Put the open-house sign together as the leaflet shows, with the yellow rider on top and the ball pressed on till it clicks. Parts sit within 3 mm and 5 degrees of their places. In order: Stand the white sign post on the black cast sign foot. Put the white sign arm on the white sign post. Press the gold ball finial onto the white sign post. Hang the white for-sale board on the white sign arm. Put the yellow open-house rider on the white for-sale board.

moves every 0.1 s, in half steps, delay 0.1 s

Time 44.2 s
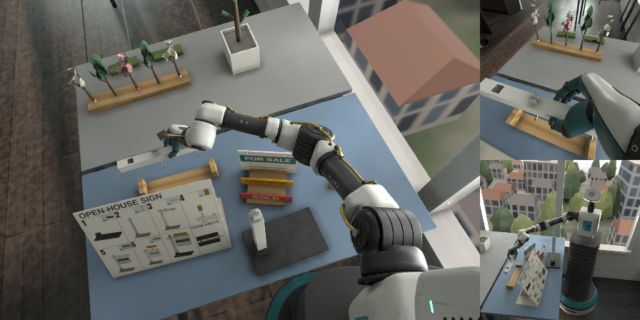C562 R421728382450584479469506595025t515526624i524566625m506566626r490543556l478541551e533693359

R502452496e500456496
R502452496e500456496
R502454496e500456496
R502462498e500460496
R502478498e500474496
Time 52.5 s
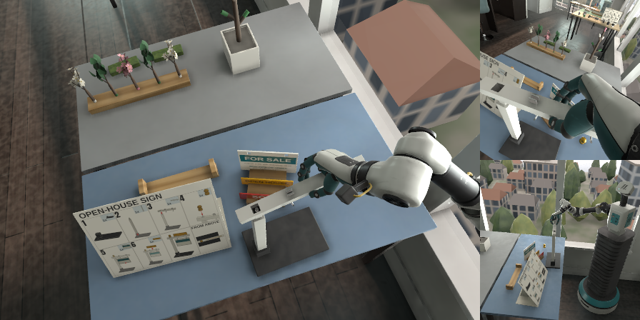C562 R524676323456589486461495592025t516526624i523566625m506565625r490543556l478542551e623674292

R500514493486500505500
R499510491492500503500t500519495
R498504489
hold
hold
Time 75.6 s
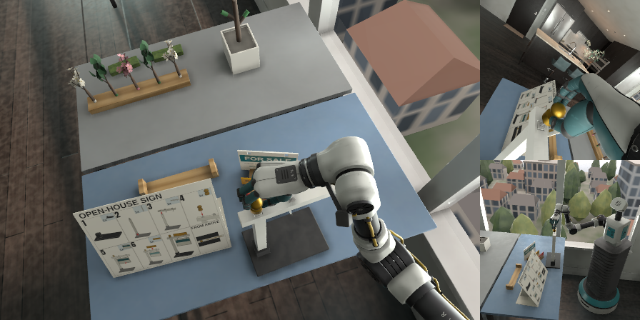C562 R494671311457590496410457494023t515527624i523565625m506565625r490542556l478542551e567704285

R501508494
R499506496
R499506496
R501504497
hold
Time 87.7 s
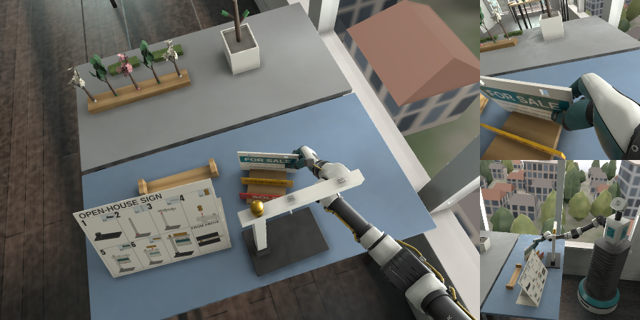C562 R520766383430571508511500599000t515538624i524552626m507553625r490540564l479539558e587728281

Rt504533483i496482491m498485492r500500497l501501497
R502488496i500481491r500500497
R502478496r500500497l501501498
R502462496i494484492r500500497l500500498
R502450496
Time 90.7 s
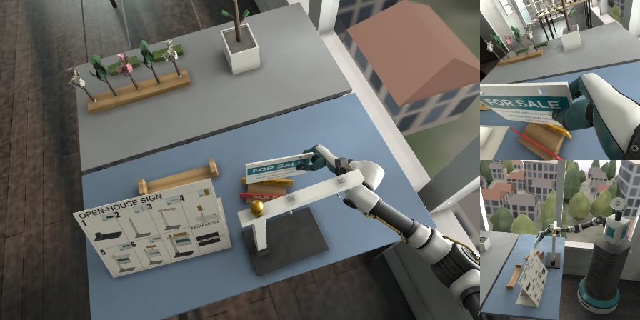C562 R531741369419559496495500600000t514539624i523552626m506553625r490543556l478542550e622728284

B485480447
R509494498 B483477439
B483477440
B486480447
B490486463
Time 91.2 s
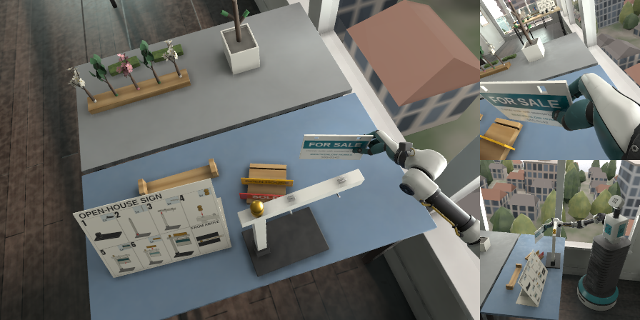C562 R584741383420559512515500599000t514539624i523552626m506553625r490543556l478542550e656728281

B495494483
hold
hold
hold
hold
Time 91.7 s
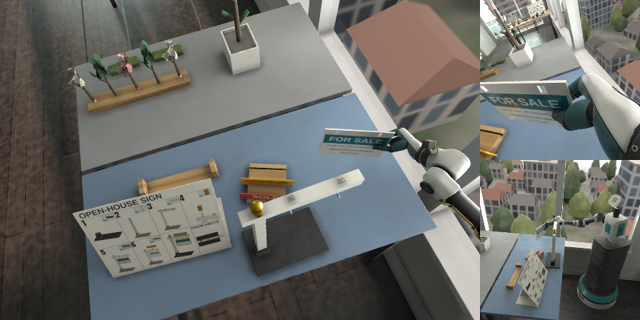C562 R590741384421559514517499598000t514539624i523552626m506553625r490543556l478542550e660728280

hold
hold
hold
Rm499486493
hold
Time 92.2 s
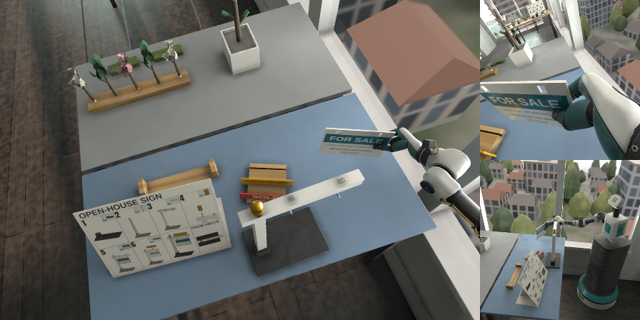C562 R591741384420559514517500598000t515539624i523552626m507553625r490543556l478542550e660728280

hold
R487492475501496498500
R473490452501490498500
R454484422503486497500
R443482404501482496500
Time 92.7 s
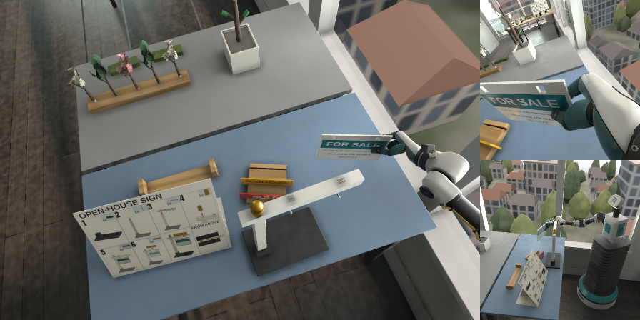C562 R585740374421560510511498599000t516539624i523552626m509553625r490543556l478542550e663729278

R436480388501478496500
R433478380501476496500
R435476374503478497500
R436474369501478498500
R440472368501478498500
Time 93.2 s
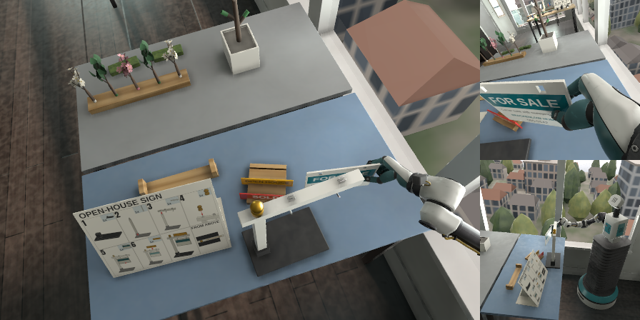C562 R570735345422563497494497600000t516539624i523552626m509553625r490543556l478542550e667734271

R443468370501478498500
R445460372500478500500
R447448376499478502500
R443430392499480504500
R444422419499482507500
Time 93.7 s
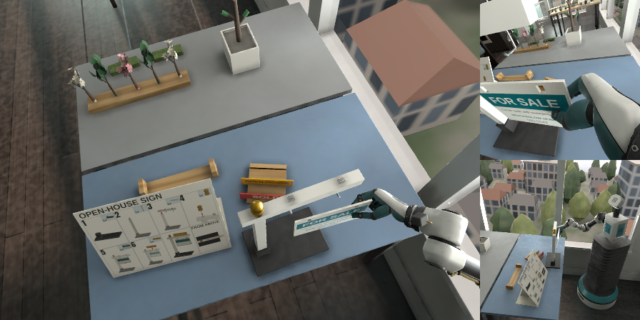C562 R559726318423563486479496598000t516539624i523552626m509553625r490543556l478542550e657744265

R446432471498486509500
R452454519
R466476545
R479490542
R490494523
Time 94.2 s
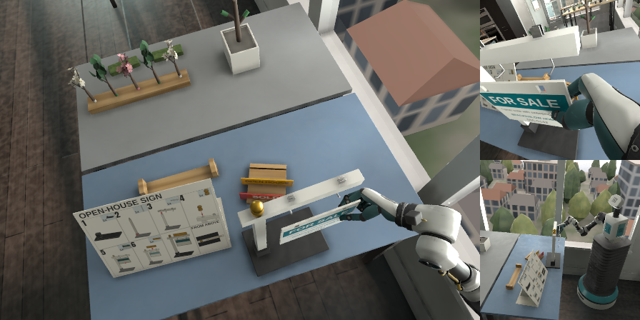C562 R549716321422560480473497596000t516539624i523552626m509553625r490543556l478542550e640745268

Ri496482491m496486491
R498494496502500501500
R501496496
hold
Ri494484492m498485492
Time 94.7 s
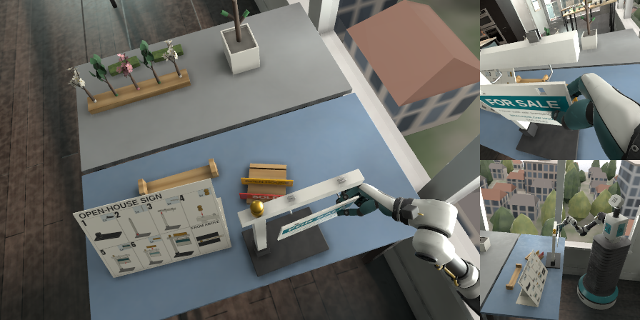C562 R549716321422559481473496596000t515539624i526551625m507553625r490543556l478542550e639745269

R499498502497500500500
R496498507494502500500
R495498514493504499500i497480491m499487493
R493498517
R491496519
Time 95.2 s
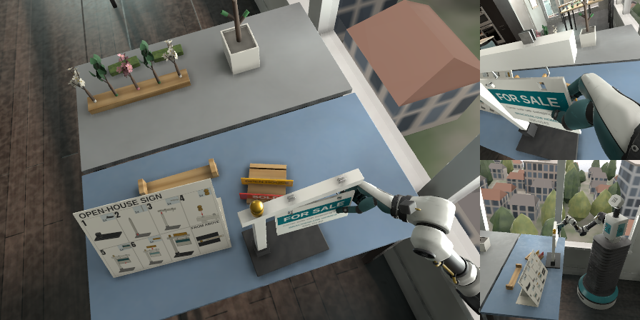C562 R548717324422559480475500597000t516539624i525553626m506553625r490543556l478542550e637744270

R491500519
R493500517i493483492m499486492
R495502514
R496502507
Ri491484492m504488494
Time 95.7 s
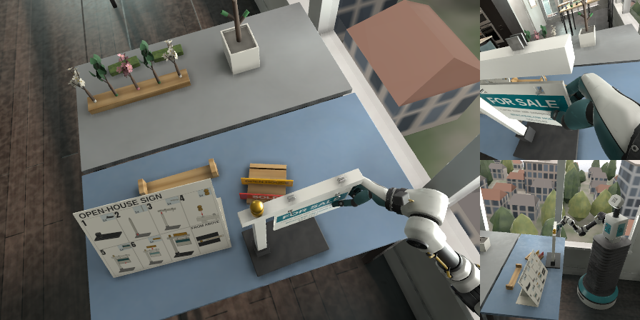C562 R546718329422559480475500597000t517538625i528551625m501553625r490543556l478542550e635743271

hold
R500496497
Rt504533482i493480490m499486492
hold
hold
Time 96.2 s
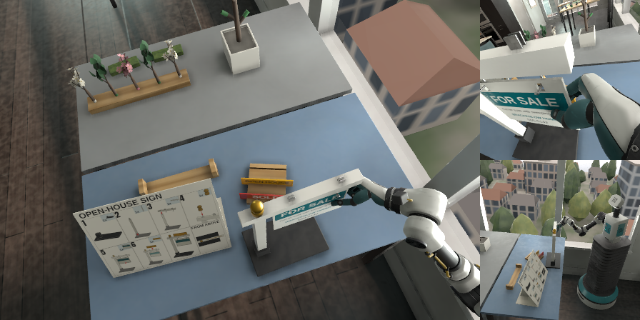C562 R546718329422559480475500597000t517540624i524553626m507553625r490543556l478542550e635743271

R506494484
R511494470
R516492461505496507500
R515492462509492511500
R510494474508492509500
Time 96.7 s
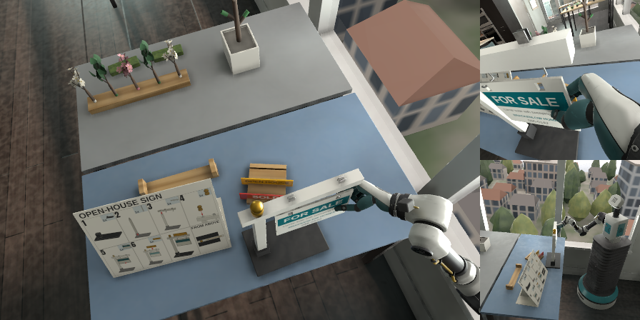C562 R549717323420557480473496596000t517540624i524554626m507553625r490543556l478542550e642744269

R505494486t503532484m498487493
hold
hold
hold
hold
R500496497
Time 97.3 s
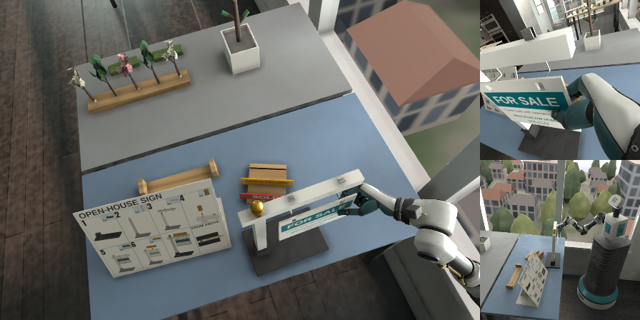C562 R549717322420556479471494596000t516540624i524554626m505553625r490543556l478542550e645744269

R498496499
hold
hold
R500496497
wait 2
R499496502506500505500
R495494506509500511500
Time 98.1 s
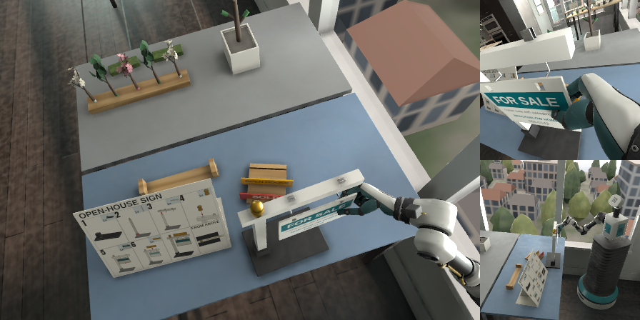C562 R549717322419555480471493596000t516540624i524554626m505553625r490543556l478542550e645744269

R494496513t503532483
R491496516
R491498519
R491500519
R494500516
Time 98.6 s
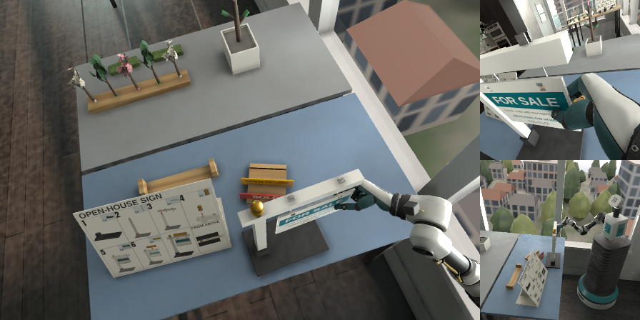C562 R547717327417553481472489595000t516540624i524554626m505553625r490543556l478542550e643744269

R495502512
R496500505
Rt502532484
hold
hold
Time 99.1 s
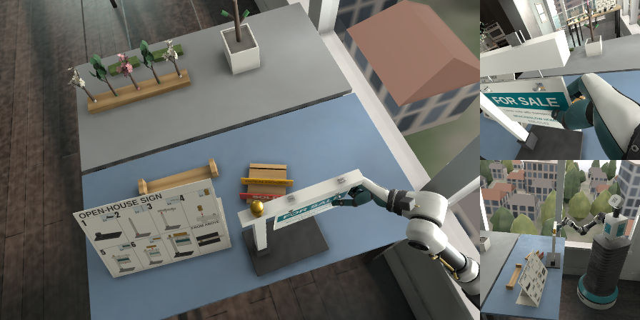C562 R546718329417553481472489595000t516540624i524553626m505553625r490543556l478542550e642744269

R501498496
R501500496
R498502496500502500500
R498500496
hold
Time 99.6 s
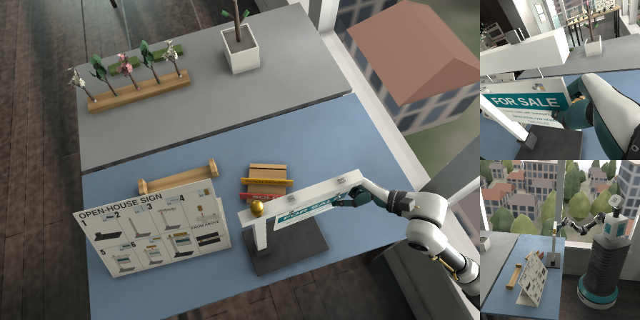C562 R546719328417553482472490596000t515540624i524553626m505553625r490543556l478542550e641744269

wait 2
R500492497
R500490497
R500488497498500499500
R500492497497502497500
R500496497
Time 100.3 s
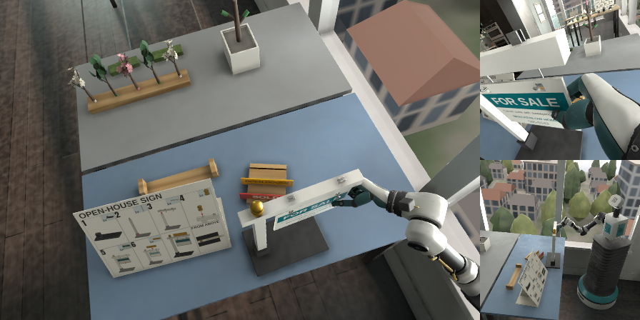C562 R546718329418554482472490596000t515540624i524553626m505553625r490543556l478542550e641744269

R500500497
R500502497
R500502497
hold
hold
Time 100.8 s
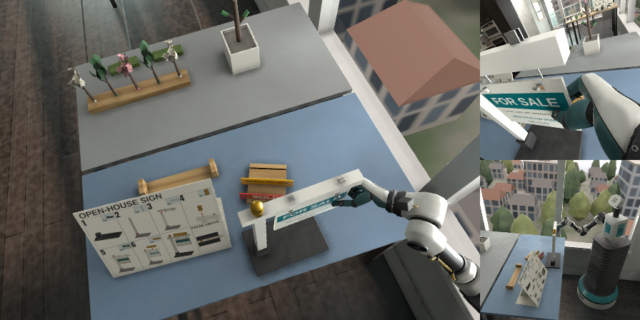C562 R546719329418554482473491596000t515540624i524553626m505553625r490543556l478542550e641744269

hold
Rt499495499i500499500m500499500l501500500
Rt499485500i500499500
Rt501485500i500499500
Rt501482500
Rt498483499i500501500m500501500
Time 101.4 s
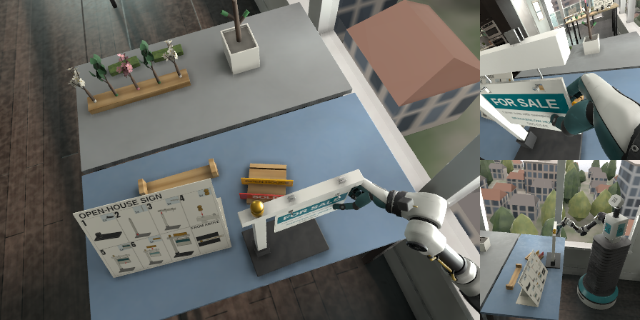C562 R546719329418554482473491596011t515526624i524553626m505552625r490543556l479542550e641744269

Rt497491500
Rt498498500
hold
hold
hold
R523494504t502503501i501522501m501517500r500497510l501497508
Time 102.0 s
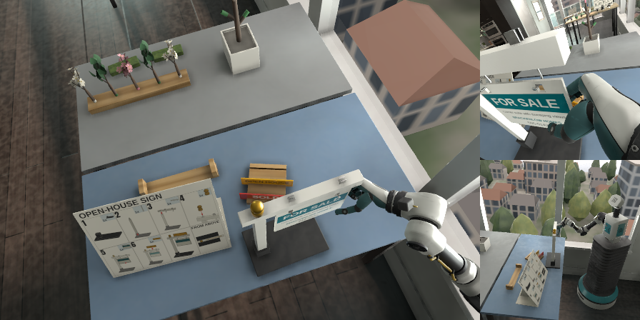C562 R546719329418554482473491596022t513516624i524554626m505553625r490543556l479542550e641744269

R549492514t502499500i501524499m501523500
R575488523i500520499
R580490530501500498500t500498500i499509498m500512500r500500502l500500503
R561504543514496491500m500505500r500500501
R536522556529490483500
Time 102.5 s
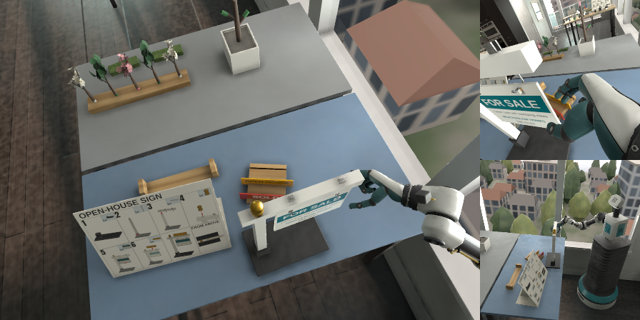C562 R562718335419556483472489596048t515515624i524578625m506578625r490540566l479539559e667729276

R513532552540480479500
R501530538544472480500
R496528520543466482500
R492526509544464483500
R492526501546462484500
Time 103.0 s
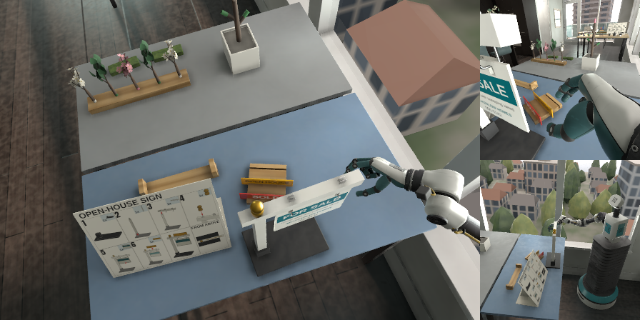C562 R563726344431571488451467581048t515515624i524578625m506579625r490540566l479539559e663729278

R491526498546462484500
R491524495544460486500
R492524493543460487500
R494522492539464489500
R495520493534470492500
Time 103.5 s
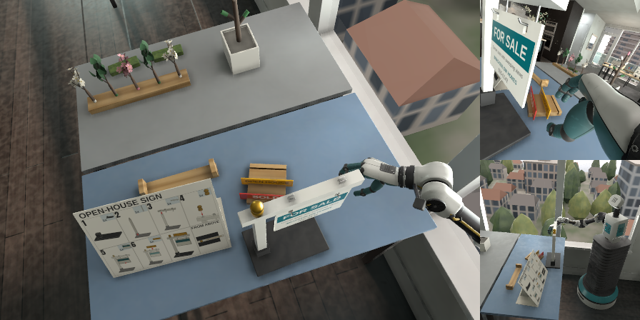C562 R562734344443582496426451546048t515515624i524578625m506579625r490540566l479539559e659729280

R497514495527476494500
R498508496520482496500
hold
hold
hold
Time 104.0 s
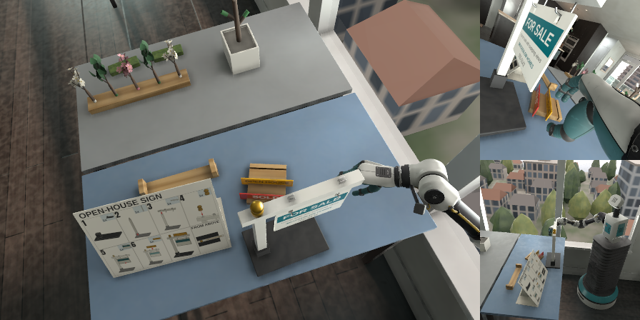C562 R561737344446584501419448525048t515515624i524578625m506579625r490540566l479539559e657729280

hold
B505496504
B514490512
R499500501 B524482521
B533476528
B541470535
